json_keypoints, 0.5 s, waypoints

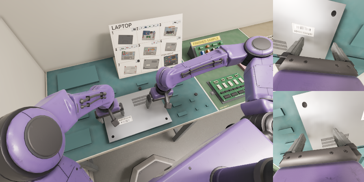R 395 -118 46, 1 7 -100, 20 98 7, 94. L 441 114 47, -1 -7 -100, 19 98 -7, 94. Base. Camera 149 166 712, 46 -29 -84, -51 -86 2
{"right": {"points": [393.3, -126.6, 166.0, 383.5, -173.9, 42.4, 406.0, -62.8, 50.3]}, "left": {"points": [441.9, 122.7, 166.9, 452.0, 169.6, 43.0, 430.2, 58.0, 51.4]}, "base": [0.0, 0.0, 0.000]}

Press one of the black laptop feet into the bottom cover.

{"right": {"points": [373.0, -224.7, 179.7, 374.3, -256.4, 58.2, 373.1, -182.9, 61.3]}, "left": {"points": [482.8, 24.4, 180.5, 489.5, 55.9, 59.1, 475.3, -16.7, 62.1]}}
